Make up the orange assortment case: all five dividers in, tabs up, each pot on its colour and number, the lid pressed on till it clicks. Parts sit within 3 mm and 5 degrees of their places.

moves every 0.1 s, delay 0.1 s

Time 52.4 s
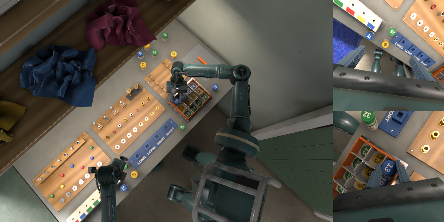C576 R512797336499584446400499500041e586740352 L446754243501600499539500592110e455709169

hold
hold
R500498500
R500487500
R501477496500501500508
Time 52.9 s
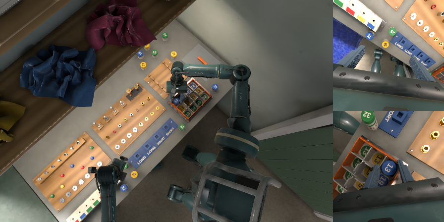C576 R512796336500584446400499500044e587740352 L446754243501600499539500592110e455709169

R504479479500504500500
R508489460500508500500
R511498447499510500500
R511501442499511500500
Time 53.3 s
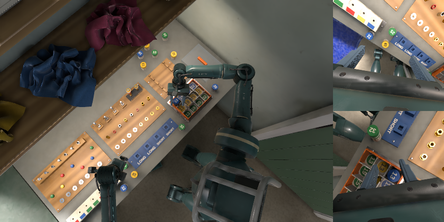C576 R514789325495585447400499508052e594735351 L446754243501600499539500592110e455709169

R510503444499511500500
R509502452499510500500
R507502466499507500500
R504501479500504500500
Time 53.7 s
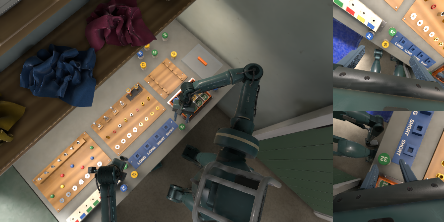C576 R518790303487584447403499522052e598732350 L446754243501600499539500592110e455709169

R502501490500502500500
hold
hold
hold
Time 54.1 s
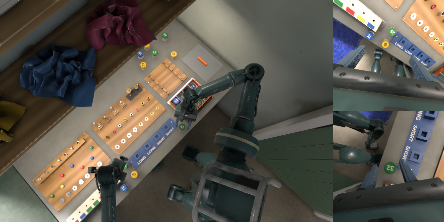C576 R519790299486584448403499525052e599732350 L446754243501600499539500592110e455709169

hold
R500505500500500500492
R500510500
R500516500
R500518500
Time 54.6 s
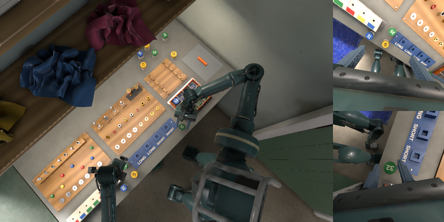C576 R519793299485584448403499525044e598733350 L446754243501600499539500592110e455709169

R500513500
R500507500500500500486
hold
hold
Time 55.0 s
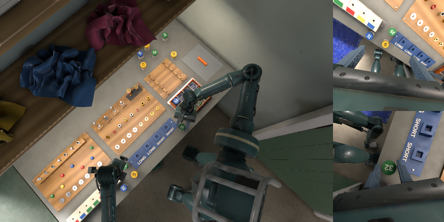C576 R519797299486584447403499525035e597734350 L446754243501600499539500592110e455709169

hold
R500500500500500500493
R500493500500500500504
R500484500
R500470500
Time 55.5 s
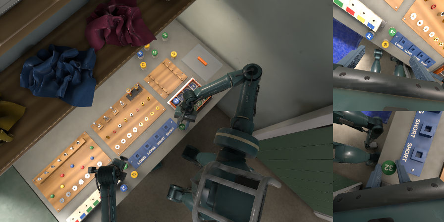C576 R519794299486584447403499525035e598733350 L446754243501600499539500592110e455709169

R501461502
R509466512500498500500
R518478523500496500500
R528491535500494500500
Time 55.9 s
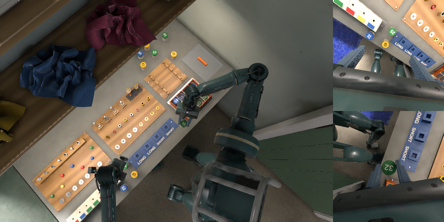C576 R523781304487584447403499522035e604727348 L446754243501600499539500592110e455709169

R534499543500493500500e530480484
R536503547500493499500e525483485
R536504547500492499500e520485487
R537505547500492499500e515488489
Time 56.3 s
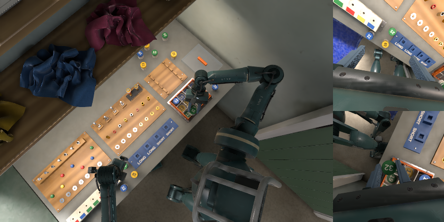C576 R538782323493584446401499512035e615719341 L446754243501600500539500592110e455708169

R537504546500492500500
R533503542500493500500
R527503535501494500500
R519503525501495499500
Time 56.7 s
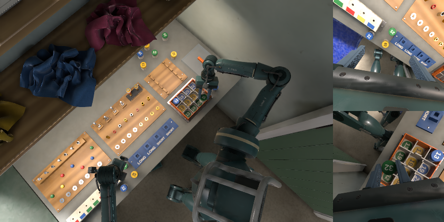C576 R552783340498584445400499502035e618716338 L446754243501600499539500592110e455708169

R512501515
R505501507
hold
R500500500
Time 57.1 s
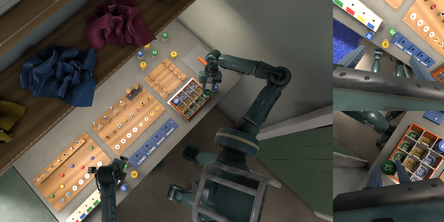C576 R555784344500584446400500500035e618716338 L446754243501600499539500592110e455708169

hold
R500501500
R499508500
R499516500
R500523500
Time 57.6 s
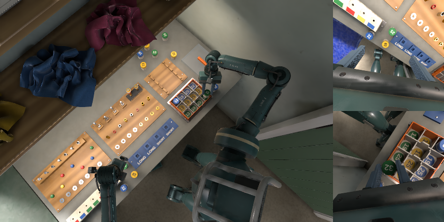C576 R555787344500584446400500500035e617716339 L446754243501600499539500592110e455708169

R500527500
R500523500
R500515500
R500506500
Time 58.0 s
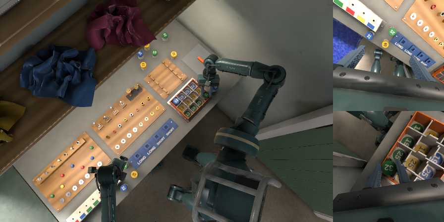C576 R555796344500584446400500500035e615718341 L446754243501600499539500592110e455708169

R500502500
hold
hold
R500500500500500500510
R500500500500500500509
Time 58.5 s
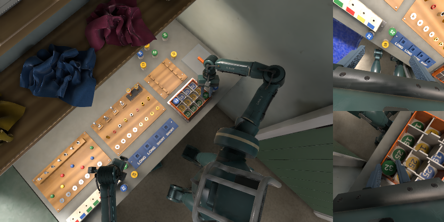C576 R555797344500584446400500500035e615718341 L446754243501600499539500592110e455708169

hold
hold
R500498500
R500488500
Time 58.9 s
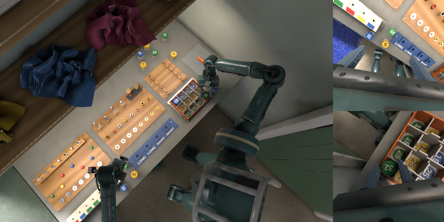C576 R555797344500584446400500500044e615718341 L446754243501600499539500592110e455708169

R497478501500501500508
R482479508499508501500
R465486516497517501500
R452494523496523500500
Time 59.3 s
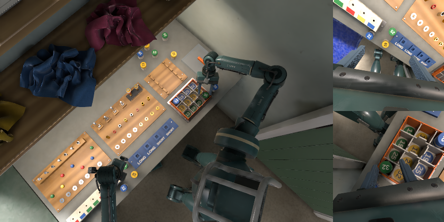C576 R547789348493583445401499512052e614719342 L446754242501600499539500592110e455708169

R445499527496526501500
R443501528497527502500
R443501529497528502500
R443501529497528502500
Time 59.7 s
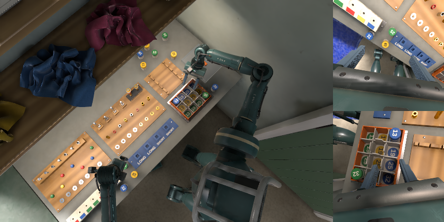C576 R524788359470580448413500549052e603729348 L446754243501600499539500592110e455708169

R443502530497528502500
R442502531498528503500
R442501531499528503500
R443501532499528503500e469513505
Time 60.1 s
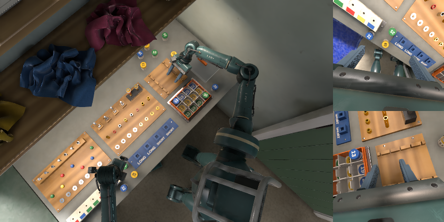C576 R500789372449577461439500579052e590737352 L446754243501600499539500592110e455708169

R443501532499528504500
R444501533499528504500
R446502532499528504500
R451501529500525503500
